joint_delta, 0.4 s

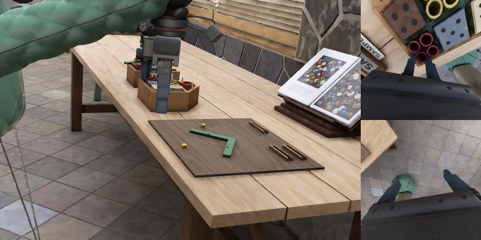R joints 100 77 -78 108 -81 110 -147, 639 -539 1077, 0 0 -100, 0 -100 0, 110. L joints 113 91 -111 126 91 -92 9, 531 529 878, 0 0 -100, -43 -90 0, 26. Torso joints 526. Camera 662 -1408 1310, 1 95 -30, 100 1 9

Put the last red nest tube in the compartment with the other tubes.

R500499500499500500500500 L495499498500494505502494
